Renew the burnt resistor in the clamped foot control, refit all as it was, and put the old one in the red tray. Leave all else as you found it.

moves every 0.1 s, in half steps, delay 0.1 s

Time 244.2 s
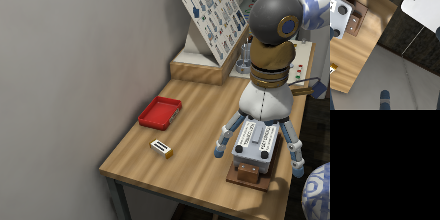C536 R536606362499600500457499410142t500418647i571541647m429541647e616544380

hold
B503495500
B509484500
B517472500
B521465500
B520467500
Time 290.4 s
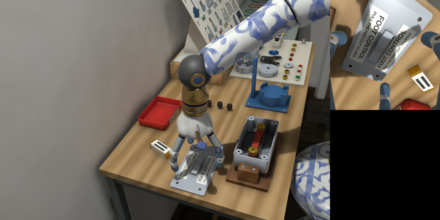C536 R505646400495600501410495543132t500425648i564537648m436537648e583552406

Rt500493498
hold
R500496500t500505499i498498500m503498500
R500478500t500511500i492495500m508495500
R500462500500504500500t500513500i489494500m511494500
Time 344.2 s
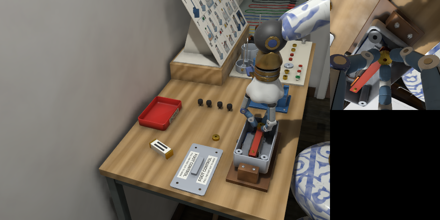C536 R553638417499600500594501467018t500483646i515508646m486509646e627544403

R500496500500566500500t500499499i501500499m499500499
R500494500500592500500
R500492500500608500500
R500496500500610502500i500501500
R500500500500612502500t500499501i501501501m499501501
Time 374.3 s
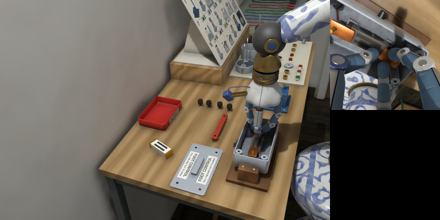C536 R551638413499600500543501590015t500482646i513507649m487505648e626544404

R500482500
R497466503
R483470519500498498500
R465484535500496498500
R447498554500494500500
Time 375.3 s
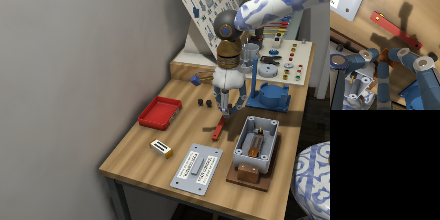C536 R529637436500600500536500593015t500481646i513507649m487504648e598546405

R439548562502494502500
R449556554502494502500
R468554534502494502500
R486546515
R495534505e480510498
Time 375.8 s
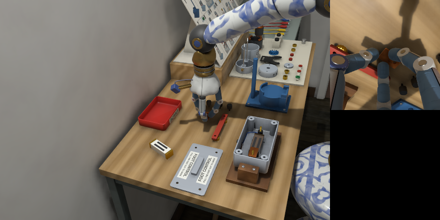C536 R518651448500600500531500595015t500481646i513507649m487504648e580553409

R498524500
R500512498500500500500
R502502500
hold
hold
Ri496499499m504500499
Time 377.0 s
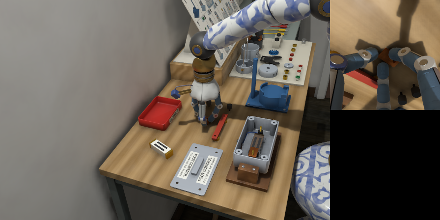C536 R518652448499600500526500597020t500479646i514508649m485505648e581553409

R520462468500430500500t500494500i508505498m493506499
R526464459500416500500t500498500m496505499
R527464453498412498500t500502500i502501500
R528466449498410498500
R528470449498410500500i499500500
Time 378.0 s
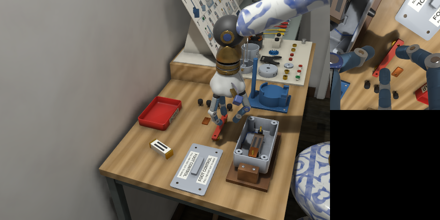C536 R532635422499600500403498525035t500475646i522513647m478512646e608544403

R529478445500410500500
R533482444500408500500
R531488444498408498500
R531498444498410498500
R530506447498414500500
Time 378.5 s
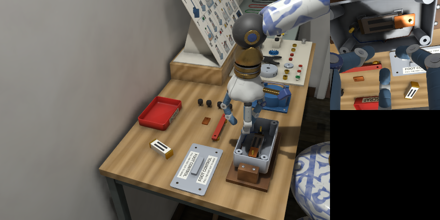C536 R540630406499600500419499442035t500475646i522513647m478512646e619543401

R521516464498428500500
R511524480500446500500
R504518491500472498500
hold
hold
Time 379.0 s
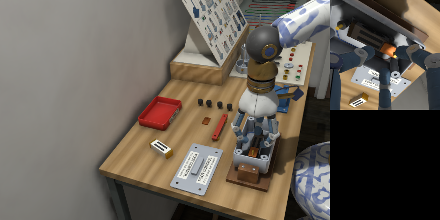C536 R544634399500600500457500410035t500475646i522513647m478512646e620544401

hold
R500504502500500502500t500502500i497498500m502499500
R500508502t500505500i495497500m504498500
R500510500
R500512500t500502500i499499499m502499500
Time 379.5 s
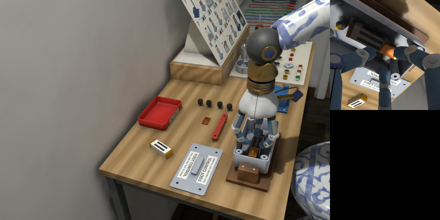C536 R544636399499600500457499410027t500479646i518511647m481511646e620543401

R500512500t500504498i494496497m506497498
R500512500t500502500i499499500m502499500
R500514500t500504499i495497498m505497498
R500512500t500509497i489494495m511494495
R500510500t500499501i502501501m499501501
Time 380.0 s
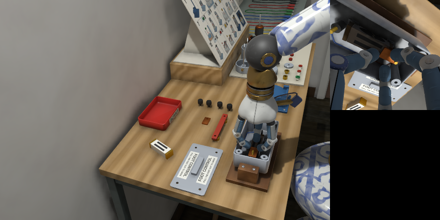C536 R544639399499600500457499410013t500485645i512507644m488507644e619543401

R500508500
R500506500
hold
hold
R500500500
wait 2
Ri496497501m504497501
hold
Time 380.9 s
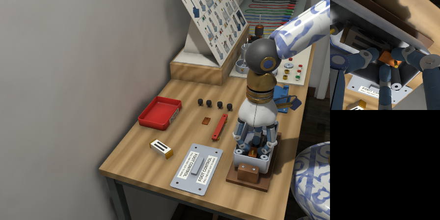C536 R544641399499600500457499410022t500481647i517510647m484510647e618543401

Ri495497500m505497500
Ri493496498m507496498
Ri492496497m508496497
hold
hold
Ri492498497
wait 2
R500502500
R500504500
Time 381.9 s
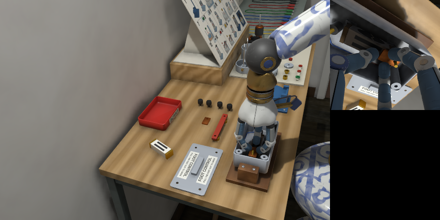C536 R544641399499600500457499410016t500481647i513506648m487506648e618543401

hold
hold
R500500500
R500496500
R500494500
R500494500
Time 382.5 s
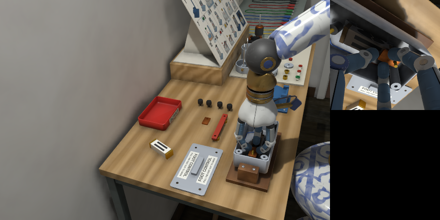C536 R544641399499600500457499410016t500481647i513506648m487505648e618544401

R500492500
R500490500
R500490500
R500494500
R500496500
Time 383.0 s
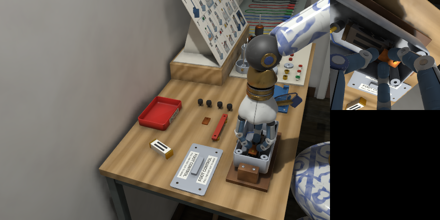C536 R544638399499600500457499410015t500481647i513506648m487505648e619543401

hold
hold
hold
R500482502
R497464505
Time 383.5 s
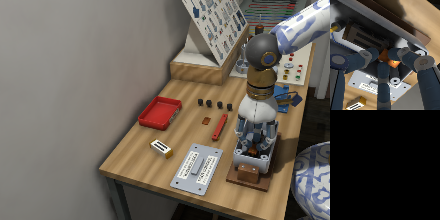C536 R544637399499600500457499410015t500481647i513506648m487504648e620543401

R483466521
R466478540500498500500
R448496558500496500500
R439512572500496500500
R435524578500496500500
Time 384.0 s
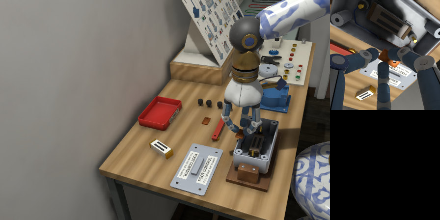C536 R533633412499600499459499409015t500481647i513506648m487504648e610544402

R435530578502496500500
R436536576502494500500
R436540574
R441546571502496502500e421528515
R446552566502496502500
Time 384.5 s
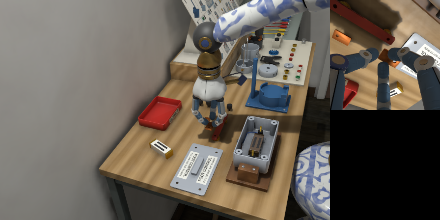C536 R516643432500600499463499407015t500481647i513506648m487504648e587550407

R461550545502496502500
R478546526
R491536510
R497524503
R500512500
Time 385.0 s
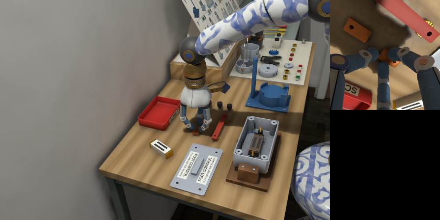C536 R510654439499600500465500406015t500481647i513506648m487504648e577555410

hold
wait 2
Ri496499499m504500499
Ri499500500m499500500
Rt500499500i501501500
R500498500500502500500t500498500i502501500m498501500
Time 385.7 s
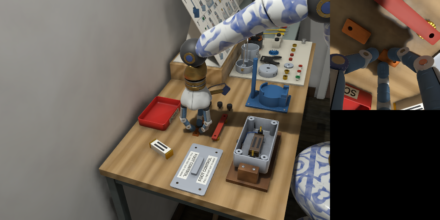C536 R511654439499600500465500406015t500481647i513506648m486504648e577555410

R503478497500514500500t500497500i503502500m498502500
R510454492500530500500t500494500i507505500m493505500
R528442478500552498500t500490500i510507499m490508499
R544440461498570498500i509506499m491508499
R555448449498580498500t500497500m495505499
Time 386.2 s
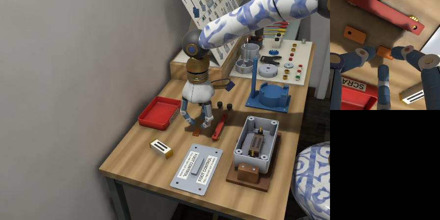C536 R515644436499600500438500421034t500472647i521511647m479510647e586550406

R562458444499582496500t500501500
R567466441499582494500i500501500
R569472438499584494500m500501500
R569478438499582496500
R569484438501580496500
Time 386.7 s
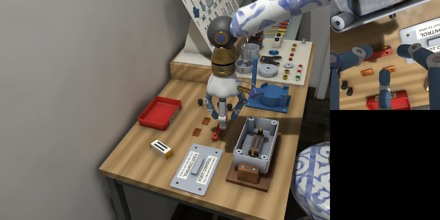C536 R532634419502600499401501488040t500472647i524514647m476514646e608544402

R564494445501574494500
R554506451499564496500
R534524469499542496500
R513536489498520498500
R503540497
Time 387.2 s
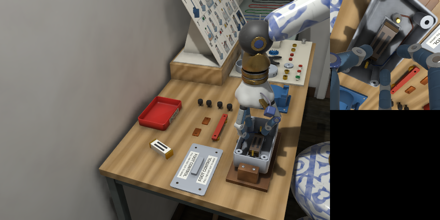C536 R545637407503600498409504542040t500472647i524514647m476514646e618543403

R502536498
R500530500500500500500
R500524500
R500514500
hold
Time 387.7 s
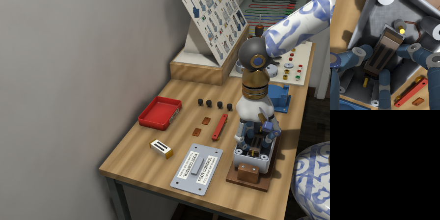C536 R546644407504600497410504543038t500473646i524513647m476513646e614543402

hold
Rt500499500i497499499
Ri495498499
Ri495498500
hold
Ri495498500
Rt500501499i497498498m503500499
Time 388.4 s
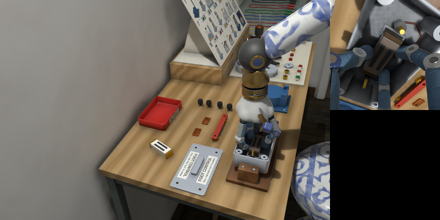C536 R545645407504600497410505544036t500473646i520512647m476512646e614544402

Rt500505499i494496497m508497498
Rt500507498i492494495m510496496
Rm509496497
Rt500507498i493494497m505496498
Rm503496499
hold
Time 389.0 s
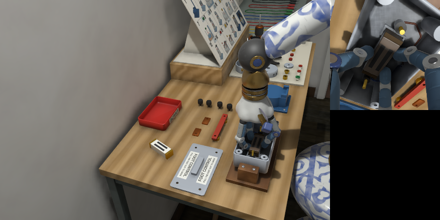C536 R545645407504600497410505543030t500474646i517511645m481511645e614544402

Ri496493498m503495499
R500500500
R500496500
R500492500
R500486500t500508497i497493497m502495498
R500480502
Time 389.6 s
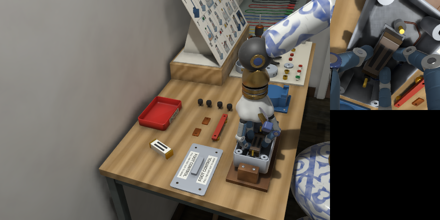C536 R545643407504600497410505543030t500473646i517511646m481511646e615544402

R500476502i493495496m505497497
R500468500
R500462500
R500458500
R500462500
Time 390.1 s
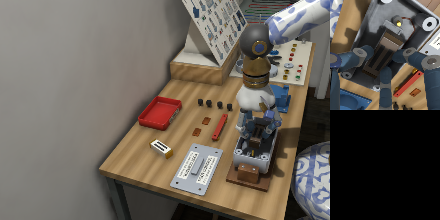C536 R545634407503600497410504543028t500473646i515511645m483511644e619543403

R500476500
hold
hold
hold
R498498502
R489496504
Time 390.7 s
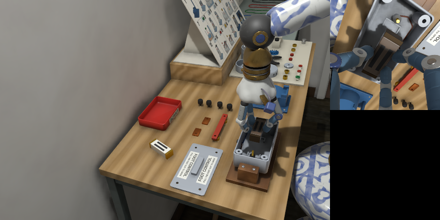C536 R545631407504600497410504543027t500473646i515511645m483511644e620543403

R474490508
R455484517i497494498
R437480525
R421480531500500498500
R407480538500498498500
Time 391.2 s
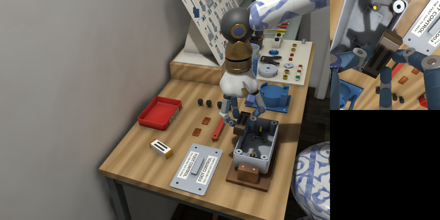C536 R531627413505600497410505543028t500473646i515511645m483511644e606544402

R397484546e401524512
R394492552e398532526
R392500562500498500500e396542534
R397510567e396552542
R403520574e403562550
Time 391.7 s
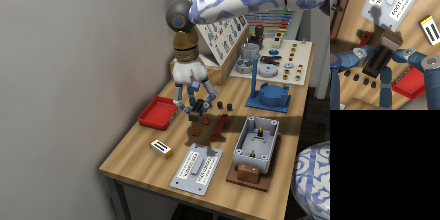C536 R503625428507600497409507542027t500473646i515511645m483511644e577555409

R414528581t500507498i496495498e411570556
R428534582502502500500e426574557
R445536582502504500500e436576555
R458538579e452572551
R471536573500504502500e463566547
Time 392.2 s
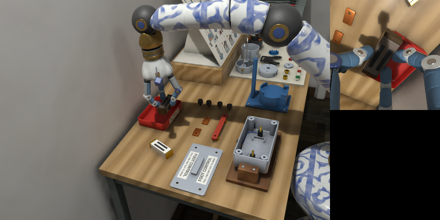C536 R485634450508600497410508543027t500473646i515511645m483511644e557576425

R482532563500504500500e473556539
R489526549502504500500e481542529
R495518532
R498510516
R499502506
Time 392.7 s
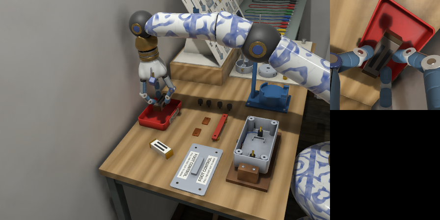C536 R482641462507600497411508546027t500473646i515511645m483511644e552587432

hold
R500498500
hold
R500504500
R496522499
R492536498500498500500
R494538499
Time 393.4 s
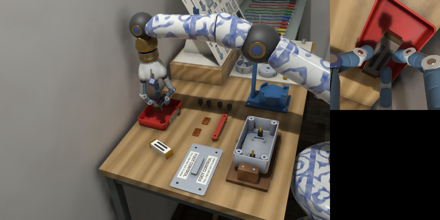C536 R481644462507600498411508545027t500473646i515511645m483511644e551588432

R500536500
R502528500
R500520500
R500510498
R500502500
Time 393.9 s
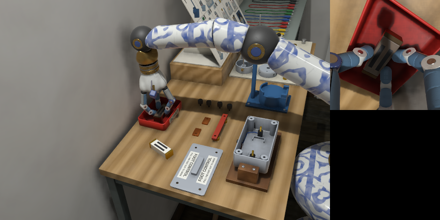C536 R481652462507600498411508545027t500473646i514511645m484511644e551588432

R500502500
hold
R500500500
hold
R500500500
hold
Ri497494497m502497499
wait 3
Ri497495499
R500502500t500503499i499498499m501499499
Rt500499500i501500500m499500500
R500498500i501500500m499501500
R500482500t500498500i502501500m498501500
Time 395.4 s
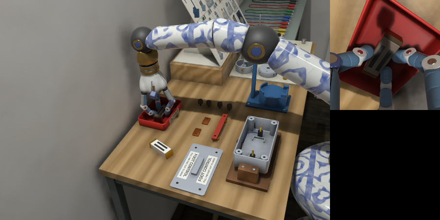C536 R481652462507600498411508545029t500472646i515512645m483512644e551588432

R500464500500498500500t500498500i502501500m497501500
R499460494500492500500t500496500i505502500m495502501
R499466485498484502500t500498500i508503501m494502502
R501476461497468503500i508503502m494502502
R504486437499452504500i507502501m495502501
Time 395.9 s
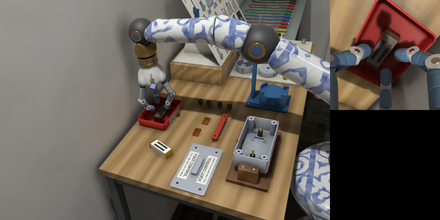C536 R481644460507600497407507536040t500469646i521514645m477514645e553584430

R504492421499440506500i504501501m497501501
R503498415497434505500
R501504412499432506500
R501506412499432506500i501500500m499500500
R503506415499434504500
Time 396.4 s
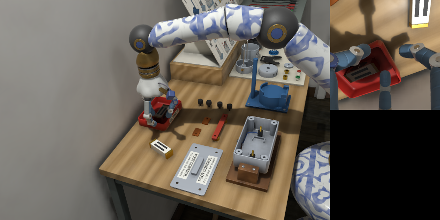C536 R481643437502600500403502477046t500469646i526516646m474516647e559571421

R502508418499438504500
R501508431499448504500
R501506449500460502500
R500502473500478500500
R500500492500494500500
